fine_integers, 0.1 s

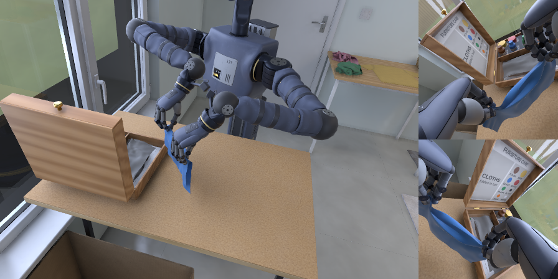R 487 83 1008, 2 7 -100, 97 -24 1, 0, tips 16 43 122, 21 57 125, 5 60 124, -12 56 121, -28 58 109. L 556 236 1006, -1 -4 -100, -83 56 -1, 0, tips 15 -39 126, 22 -53 126, 4 -51 126, -12 -47 122, -27 -49 110. Base. Camera 1034 737 1569, -62 -53 -58, -69 72 9
48664,8324,100799,-24419,-19075,-990,29,1610,4287,12203,2079,5669,12467,450,5962,12380,-1232,5565,12143,-2766,5764,10915,55581,23556,100630,14549,-27493,440,0,1520,-3932,12555,2165,-5295,12645,360,-5111,12553,-1240,-4710,12165,-2722,-4885,10955,0,0,0

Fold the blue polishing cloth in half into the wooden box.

48115,7154,101082,-25248,-18003,-879,0,1687,4972,11940,2020,5130,12284,449,5934,12368,-1234,5644,12144,-2755,5806,10916,56547,21476,100910,13330,-28084,284,0,1708,-5828,11885,2021,-4158,12230,404,-4666,12365,-1237,-4767,12157,-2714,-4882,10955,1,0,0
